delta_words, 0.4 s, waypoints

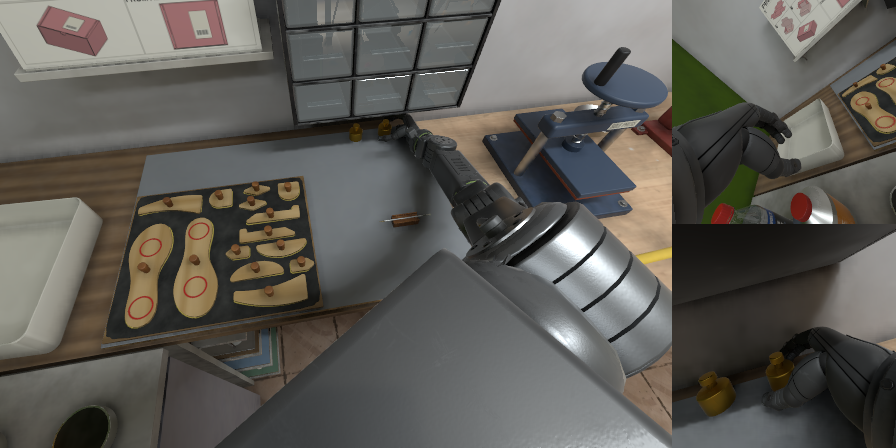R 141 571 712, -78 49 40, 33 -23 92, 54, tips 13 6 105, 20 72 105, 6 72 105, -8 34 56, -18 33 50. L -483 319 -23, -14 94 31, 40 34 -85, 30, tips 13 -18 105, 20 -61 106, 6 -61 106, -8 -34 55, -18 -33 50. Base. Head -40 56. Camera 601, 0 83 56, 100 0 0

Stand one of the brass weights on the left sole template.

R right 0 close 13t500506500i500491500m500492500r500500500l500500500 L right 0 open 1t500500500i500499500l500500500 E501500
